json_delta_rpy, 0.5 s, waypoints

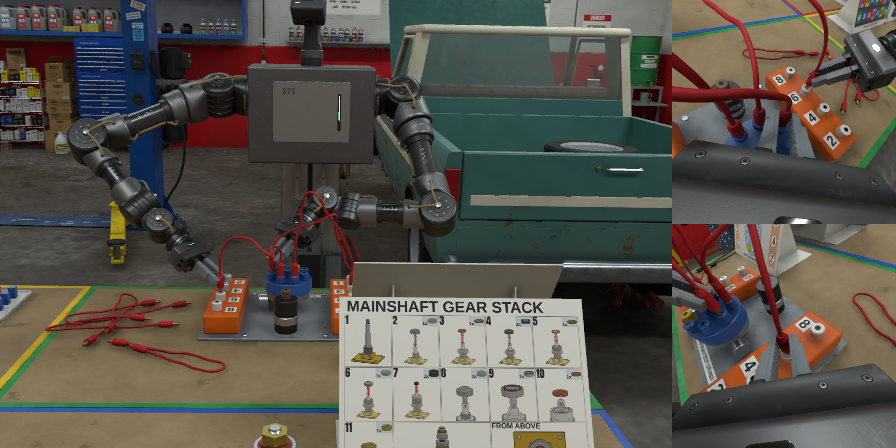R 446 -231 112, 44 73 -52, 86 -52 0, 15. L 396 -92 148, 56 -58 -58, -72 -70 0, 15. Base. Camera 2073 -22 697, -96 5 -26, 4 100 2

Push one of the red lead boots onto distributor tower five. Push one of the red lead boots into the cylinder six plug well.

{"right": {"position": {"x": 0.7, "y": 0.7, "z": -7.0}, "rotation": {"roll": -0.4, "pitch": 0.2, "yaw": 0.0}, "grip": 0.00}, "left": {"position": {"x": 0.0, "y": 0.0, "z": -6.5}, "rotation": {"roll": 0.0, "pitch": -0.1, "yaw": -0.1}, "grip": 0.00}}
